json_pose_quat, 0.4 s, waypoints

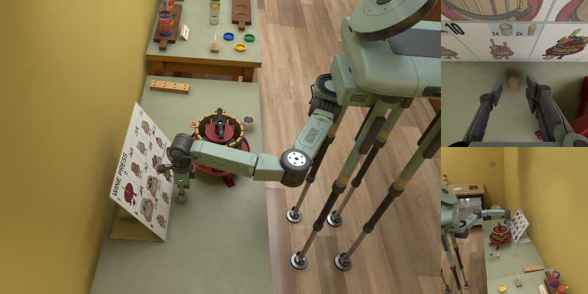R 745 275 54, 0 0 -100, 1 -100 0, 45. Base. Camera 648 1053 1180, -2 -67 -74, -100 -4 6
{"arm": {"position": [0.745, 0.275, 0.054], "rotation": [0.001, 1.000, 0.005, 0.000], "gripper": 0.045}, "base": [0.000, 0.000, 0.000]}

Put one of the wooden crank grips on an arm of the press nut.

{"arm": {"position": [0.745, 0.275, 0.033]}}
